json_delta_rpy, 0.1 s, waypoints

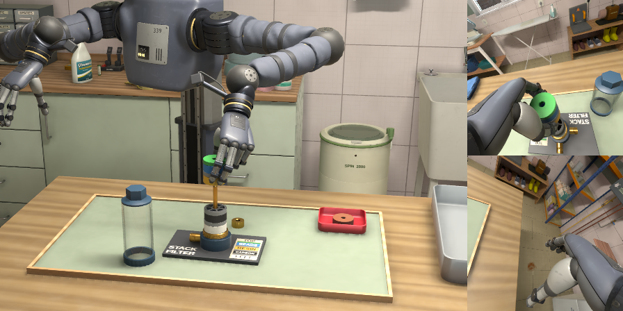R 594 8 241, 0 0 -100, 100 0 0, 96, tips 15 -12 123, 21 106 124, 4 106 125, -13 107 122, -28 104 102. L 529 540 187, 28 -20 -94, -69 -72 -5, 42, tips 15 -17 124, 24 -74 126, 6 -75 125, -10 -42 56, -22 -41 51. Base. Camera 1605 1353 693, -77 -55 -33, -58 81 0

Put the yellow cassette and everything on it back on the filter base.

{"right": {"position": {"x": -0.2, "y": -0.1, "z": -0.6}}, "left": {"position": {"x": 0.0, "y": 0.0, "z": -4.0}, "grip": 0.28, "thumb": {"thumb_x": 1.1, "thumb_y": -22.0, "thumb_z": -5.0}, "index": {"index_x": -1.2, "index_y": 10.0, "index_z": -2.0}, "middle": {"middle_x": -0.1, "middle_y": 11.3, "middle_z": -3.1}, "ring": {"ring_x": -0.1, "ring_y": -0.2, "ring_z": -0.1}, "little": {"little_x": 1.1, "little_y": 1.8, "little_z": 1.4}}, "base": {"forward": 0.7, "left": 0.0, "turn_left": 0.0}}
